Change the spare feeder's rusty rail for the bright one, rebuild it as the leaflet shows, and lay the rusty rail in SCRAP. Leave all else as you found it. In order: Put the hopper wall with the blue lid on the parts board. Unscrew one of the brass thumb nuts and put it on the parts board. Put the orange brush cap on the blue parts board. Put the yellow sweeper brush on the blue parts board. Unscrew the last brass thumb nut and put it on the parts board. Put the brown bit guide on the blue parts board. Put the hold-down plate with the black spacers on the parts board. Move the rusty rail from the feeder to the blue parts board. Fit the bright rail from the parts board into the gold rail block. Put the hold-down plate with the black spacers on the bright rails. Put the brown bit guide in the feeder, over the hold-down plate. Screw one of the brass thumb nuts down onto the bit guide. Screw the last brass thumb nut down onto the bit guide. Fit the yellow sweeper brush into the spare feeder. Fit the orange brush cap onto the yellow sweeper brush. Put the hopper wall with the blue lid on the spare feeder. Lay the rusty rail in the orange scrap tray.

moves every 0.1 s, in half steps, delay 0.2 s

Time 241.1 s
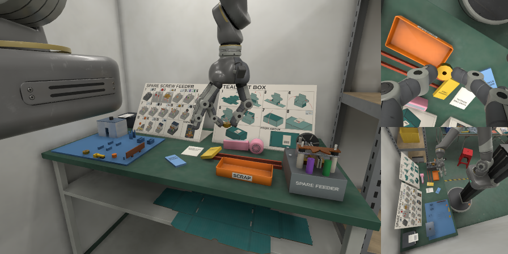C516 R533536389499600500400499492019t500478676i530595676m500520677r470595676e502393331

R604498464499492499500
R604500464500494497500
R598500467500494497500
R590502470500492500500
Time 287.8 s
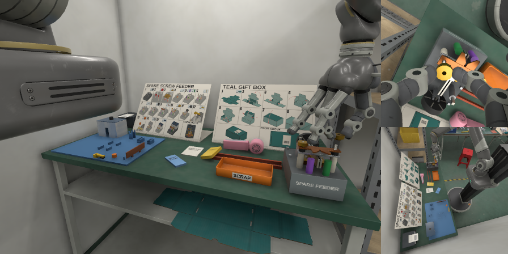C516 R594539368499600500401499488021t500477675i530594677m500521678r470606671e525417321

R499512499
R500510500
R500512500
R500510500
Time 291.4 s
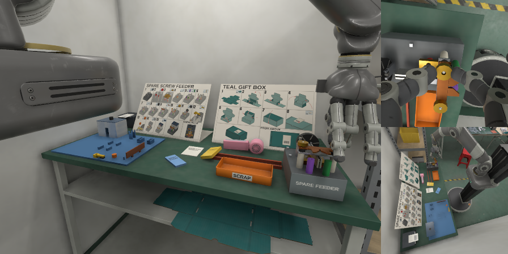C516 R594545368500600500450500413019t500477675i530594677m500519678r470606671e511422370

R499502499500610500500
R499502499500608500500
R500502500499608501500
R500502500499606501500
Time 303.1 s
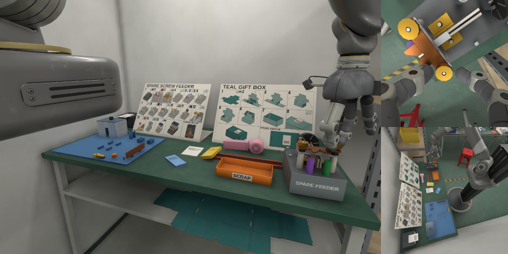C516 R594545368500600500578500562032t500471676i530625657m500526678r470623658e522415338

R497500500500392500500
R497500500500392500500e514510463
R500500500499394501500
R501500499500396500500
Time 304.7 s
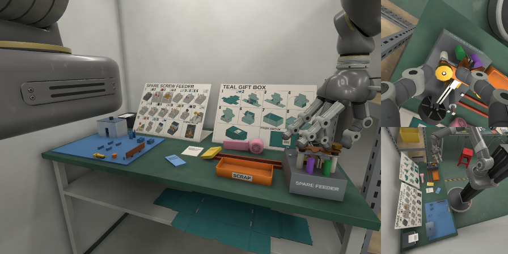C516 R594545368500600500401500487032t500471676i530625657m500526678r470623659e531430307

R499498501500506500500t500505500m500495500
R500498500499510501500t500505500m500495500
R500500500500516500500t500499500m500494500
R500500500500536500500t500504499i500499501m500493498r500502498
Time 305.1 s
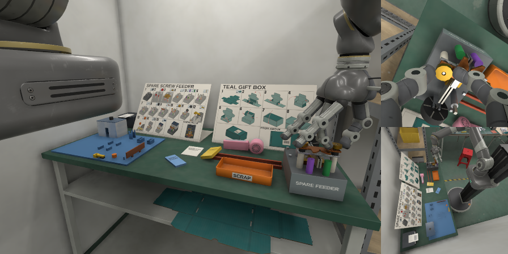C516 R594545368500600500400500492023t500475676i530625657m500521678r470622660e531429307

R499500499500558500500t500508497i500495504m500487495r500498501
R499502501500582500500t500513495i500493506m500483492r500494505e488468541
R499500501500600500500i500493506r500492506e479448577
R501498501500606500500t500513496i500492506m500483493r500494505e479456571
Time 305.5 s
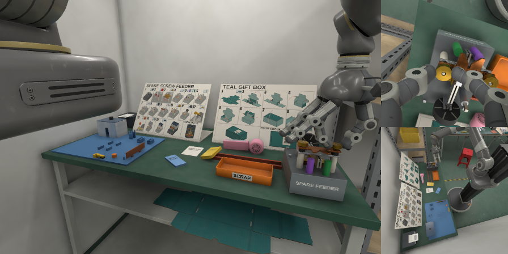C516 R594545368500600500402500520020t500476676i530624658m500519679r470620661e530428309

R501498501500606500500i500492506r500496503
R501498501500604500500i500492506r500498501
R501498501500604500500i500492505r500498501
R500498500500604500500i500492505m500482493
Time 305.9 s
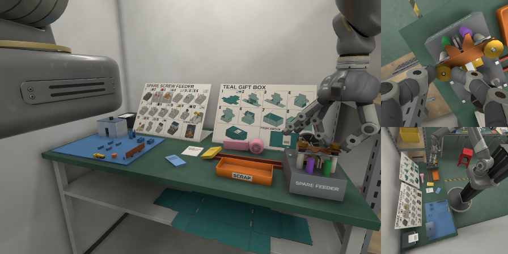C516 R594545368500600500446500584018t500477676i530614666m500519678r470610669e527420322

R501498499500604500500r500496502
R501498499500604500500i500494504r500495503
R501498499500606500500i500494503r500494503
R501498499500608500500i500496502r500495503
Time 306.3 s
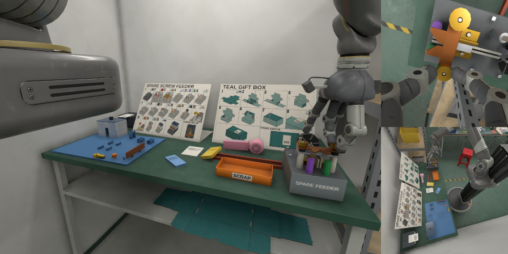C516 R594545368500600500524500597018t500477676i530605671m500519678r470607670e525417329

R501500499500610500500
R501500499500610500500i500498501r500496502e491496527
R500498497500608500500
R500498497500608500500
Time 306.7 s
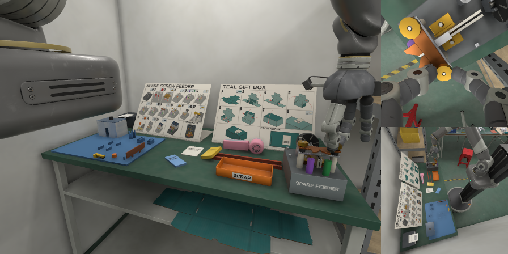C516 R594545368500600500588500547018t500477676i530600674m500519678r470601674e522416337

R500500497500610500500
R500498497500610500500i500498500r500498500
R500498497499608501500
R499500499499608501500i500498500r500498501
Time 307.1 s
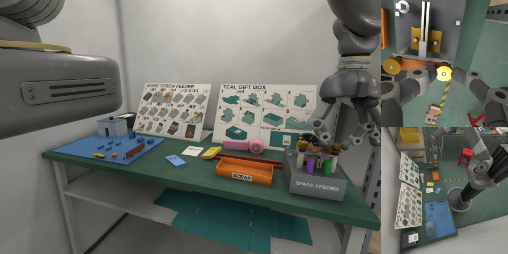C516 R594545368500600501589500454018t500477676i530598675m500519678r470598675e519415346

R497500497499608499500i500498501r500498501e488502533
R497498497499608499500
R497498497500610500500
R499500499500610500500
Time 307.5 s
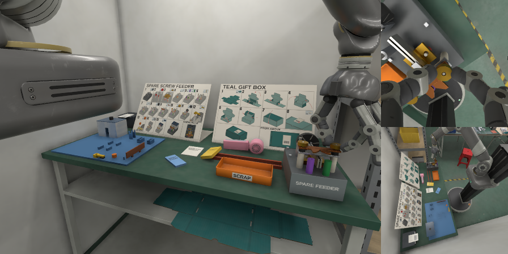C516 R594545368500600500525500403019t500477676i530595676m500519678r470595676e517416354

R497500500500608500500
R497498500499608501500
R497500500499610501500
R497500500500608500500e486516537
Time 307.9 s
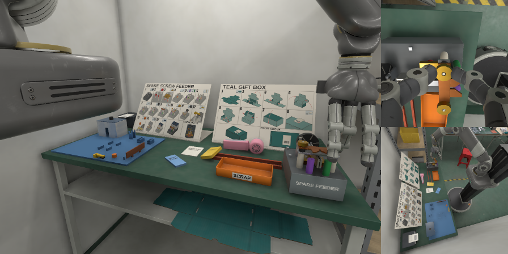C516 R594545368500600501443501418019t500477676i530595676m500519678r470594676e513419363

R497498500499608499500
R499500501499608501500
R499500501499608501500
R500498500500576500500e490516524
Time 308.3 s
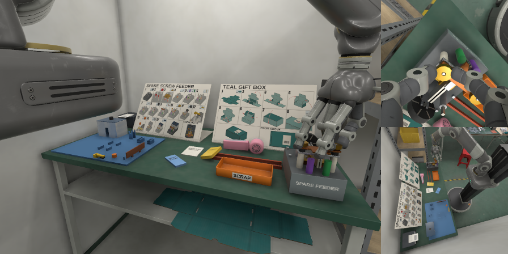C516 R594545368500600500401500488019t500477676i530594676m500519678r470594676e510423372

R500498500500530500500
hold
hold
hold
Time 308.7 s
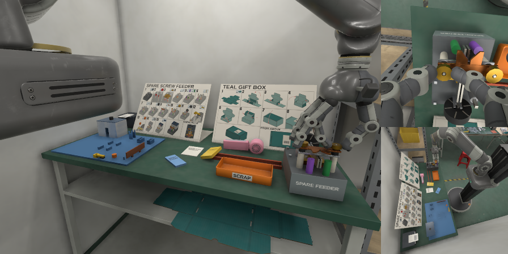C516 R594545368500600501406500533018t500477676i530594676m500519678r470594676e509426376

hold
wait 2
R500498500499498499500t500508497m500488496
R500496500499494499500t500502499m500497499e496502507
R500496500500484500500t500499500m500501500e496504507
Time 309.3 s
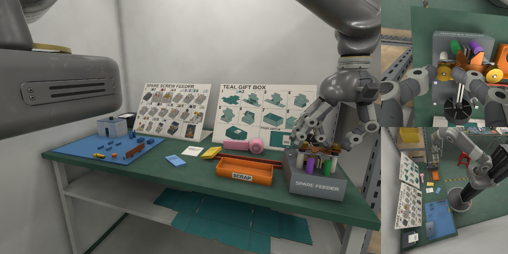C516 R594545368500600500405500533018t500477676i530594676m500519678r470594676e509426376

R500498500500468500500t500497500m500502500
R499498499500434500500t500496500m500503500
R499500499500402500500t500495500i500504498m500505499r500504498
R500500497500388500500t500495500i500516491m500505499r500516491
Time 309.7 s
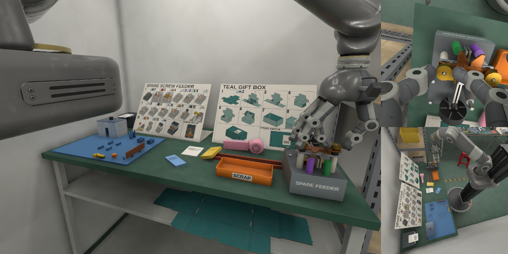C516 R594545368500600500401500512023t500475676i530594676m500522679r470594676e509425375

R500500500500386500500t500498500i500520489m500503500r500517491
R500500500501388501500i500520488m500501500r500516490
R500500500501388501500t500501500i500515490r500514490
R501500499500388500500i500510492r500513490
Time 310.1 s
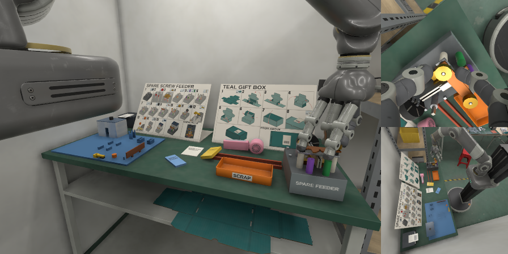C516 R594545368500600500426500433032t500471676i530611668m500526678r470609669e512420366

R500498500500388500500i500506495
R499498501500388500500r500506495
R500500500500388500500
R500500500501388501500i500502498e518492453
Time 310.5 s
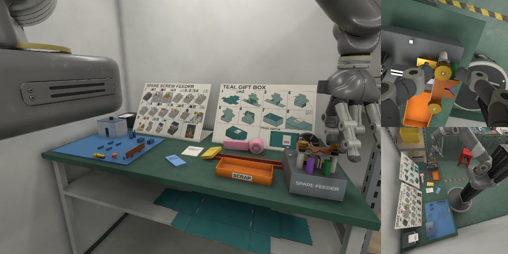C516 R594545368500600500504500400031t500472676i530623659m500526678r470623658e515417358

R501500501501388501500
R503498500500388500500
R500500500500388500500i500503497
R499500501500388500500i500503497
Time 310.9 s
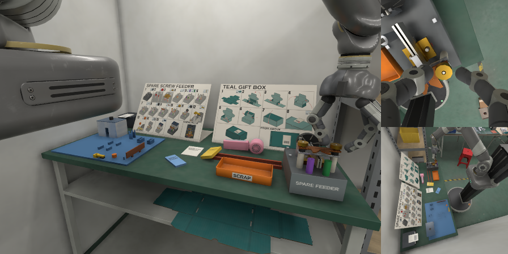C516 R594545368500600500580500440031t500472676i530623659m500526678r470625657e518415348

R500500500501388501500
R500498500501390501500
R500500500500394500500
R499500501500394500500e512504462
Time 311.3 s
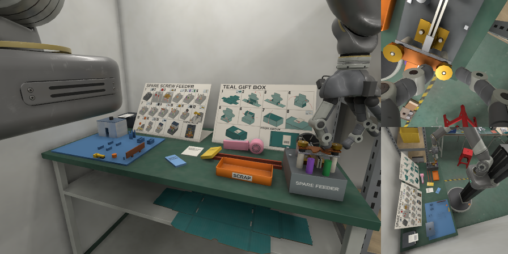C516 R594545368500600500599500512031t500472676i530622659m500526678r470625657e520415342

R497500500500392500500
R499500499500392500500
R499500501500394500500
R499500501500394500500
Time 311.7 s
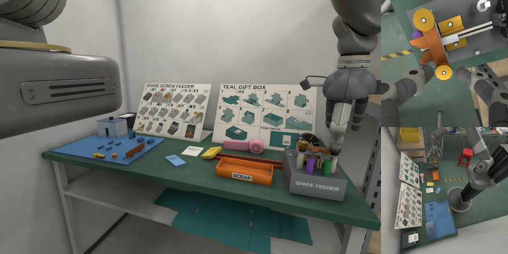C516 R594545368500600500557500582031t500472676i530622659m500526678r470625657e523416334

R499500499500394500500
R500500500500396500500
R500500500500396500500
R500500500500398500500
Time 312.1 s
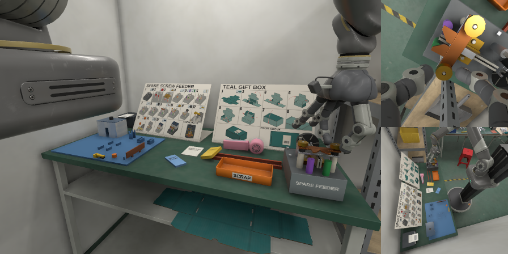C516 R594545368500600500467500595031t500472676i530622659m500526678r470625657e525418326

R499500499500398500500e512518462
R499500499500398500500e519534437
R499502499500396500500e526554419
R501500499500404500500e524560423
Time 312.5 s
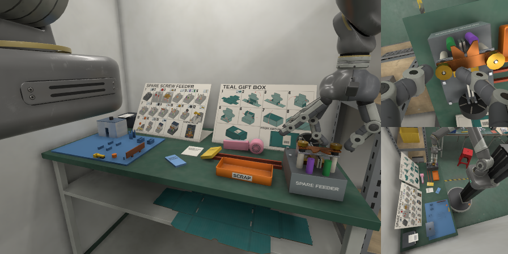C516 R594545368500600500409500542031t500472676i530622659m500526678r470625657e528423316

R503498500500444500500
hold
hold
hold
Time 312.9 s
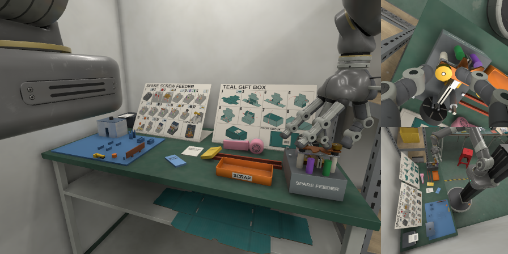C516 R594545368500600500401500487031t500472676i530622659m500526678r470625657e531430306

hold
hold
R499502501
hold
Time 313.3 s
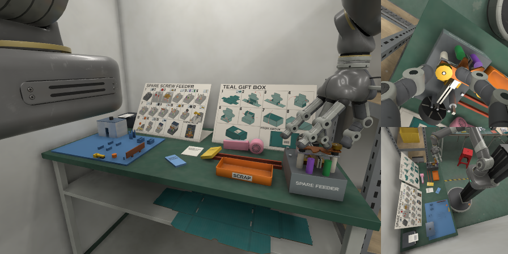C516 R594545368500600500401500488031t500472676i530622659m500526678r470625657e531430306

hold
hold
R499500499501502499500t500506500i500503498m500495500e500504492
R499500499501504499500
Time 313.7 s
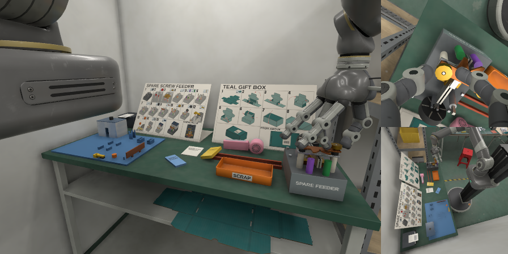C516 R594545368500600500401500488031t500472676i530622659m500526678r470625657e531430307

R500500500500504500500t500506500m500495500
R500498503500506500500t500500499m500495500
R499500501500510500500m500499500
R499498499500516500500t500506498i500499501m500493498r500498502
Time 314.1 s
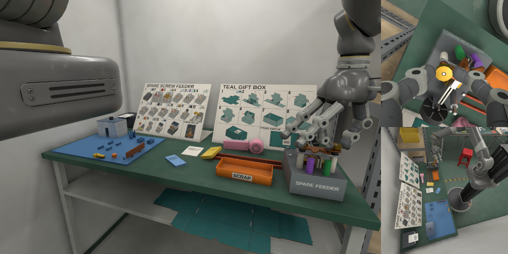C516 R594545368500600500400500492023t500475677i530624657m500522678r470625657e531431306

R500498500500536500500t500512497i500493506m500488495r500494505
R500500503500558500500t500515496m500483493r500493506
R499502501500584500500i500492506r500492506e491468541
R497502500500602503500i500492506m500483494r500492506e480446575
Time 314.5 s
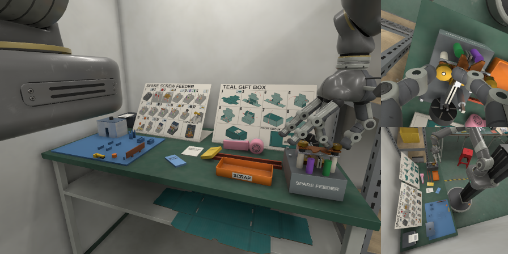C516 R594545368500600500402500519019t500477676i530620661m500520678r470620661e531429307

R499500501500606500500i500492506r500492506e479454571
R499498501500604500500i500492505m500484494r500492505
R500498500500602500500i500492505r500492505
R500500500500602500500i500492505r500492505
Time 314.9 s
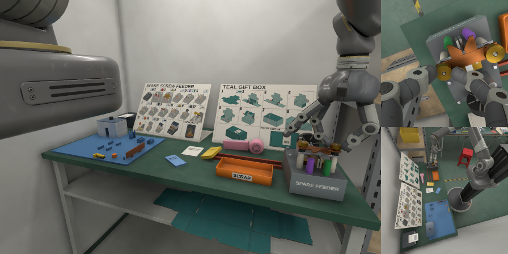C516 R594545368500600500438500578019t500477676i530612667m500519677r470612667e528421318

R500500500500602500500i500492505r500492505
R500500500500604500500i500492505r500492505
R500500500500606500500i500493504r500492504
R501500499500606500500
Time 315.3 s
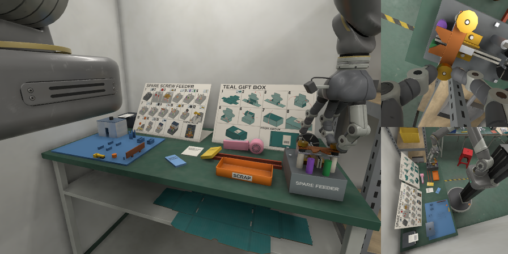C516 R594545368500600500512500599019t500478676i530603673m500520678r470603672e526419325

R501500499500606500500
R501500499500606500500i500499500r500497501e492494523
R501500499500606500500
R500500497500608500500
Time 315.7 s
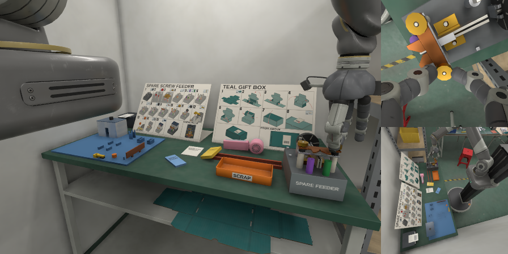C516 R594545368500600500582500558019t500478676i530597676m500520678r470596676e523417333

R500500497500610500500i500498501
R500500497500612500500
R500500497500612500500
R500500497500610500500
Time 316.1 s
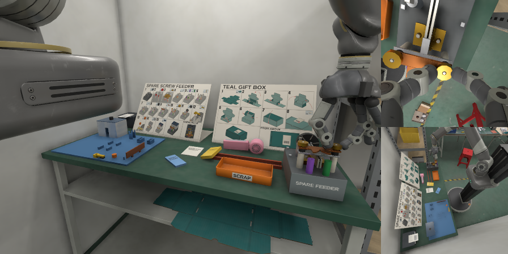C516 R594545368500600500594500466019t500478676i530596676m500520678r470594676e521415341

R499500499499610499500e488498533
R499500499499612499500
R497500497500612500500
R499500499500610500500
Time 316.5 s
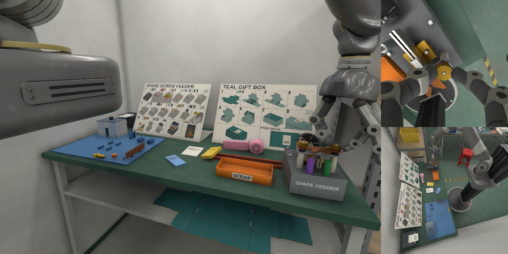C516 R594545368500600500535500406019t500478676i530595677m500519678r470594676e518415349

R499500499500610500500
R499500499499612501500
R499500499499612501500
R499500499499612499500e485512538
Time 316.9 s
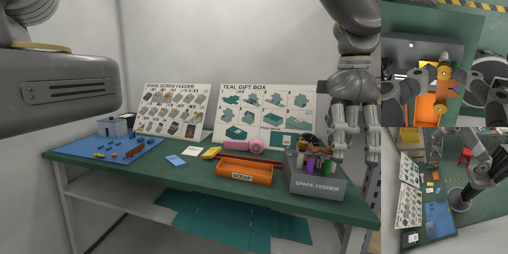C516 R594545368500600501461501408019t500477676i530595677m500519678r470594676e516416356

R497500500499610499500
R497500500499610501500
R499500499499606501500
R499502499499592501500e478540563
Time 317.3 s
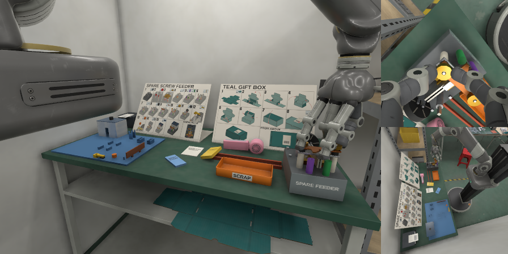C516 R594545368500600500402500481018t500478676i530595677m500519678r470594676e512420367

R497500500500570500500e476546568
R499500501500534500500
R499500501500508500500
hold
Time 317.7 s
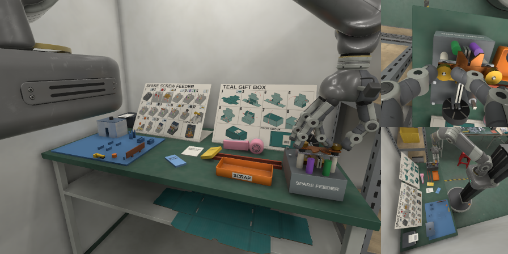C516 R594545368500600500405500533018t500478676i530595677m500519678r470594676e508427378

hold
hold
R500502500500498500500t500509497m500486495e497506506
R499502501500494500500t500504499m500494498e496510510
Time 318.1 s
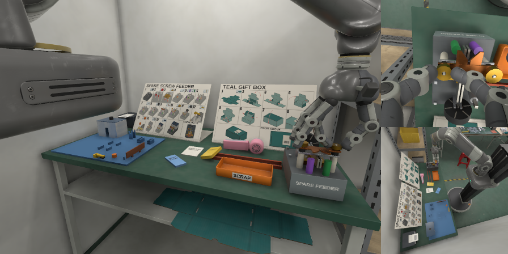C516 R594545368500600500405500532018t500478676i530595677m500519678r470594676e508427378

R499500501500484500500t500499500m500501500e496510510
R500500500500470500500t500498500m500502500
R500502500500442500500t500497500m500503500
R500500500500418500500t500496500m500504500
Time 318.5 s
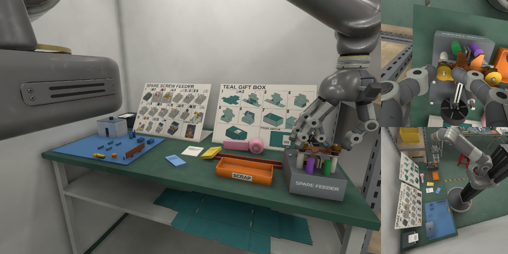C516 R594545368500600500402500520022t500476676i530595677m500521678r470594676e507429380

R500498500500408500500
R500498500500408500500t500497499
R500500500500408500500t500499500i500509496r500509496
R501500499500408500500i500517491m500501500r500519489
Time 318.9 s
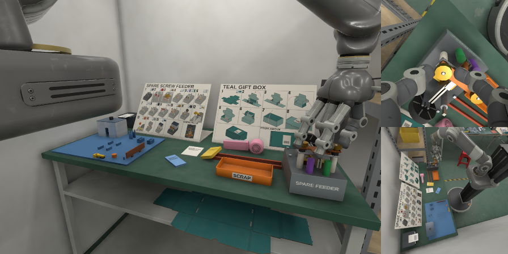C516 R594545368500600500408500462028t500473676i530595677m500524678r470594676e509425375

R500500497500408500500i500521487m500501500r500520489
R500498500500406500500i500518488r500518488
R500498500500406500500i500514489m500501500r500513490
R500500500500412500500r500509493
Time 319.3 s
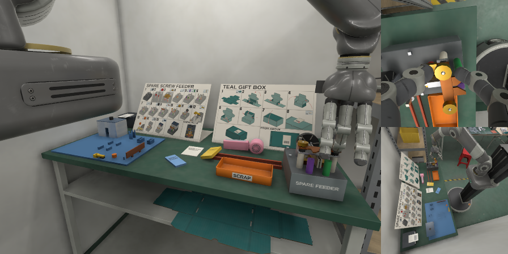C516 R594545368500600500456500410030t500472676i530612667m500525678r470613666e512421368

R501502499500434500500i500505495r500506495
R500504500501458501500i500503497
R500504500501478501500
R500504500500490500500
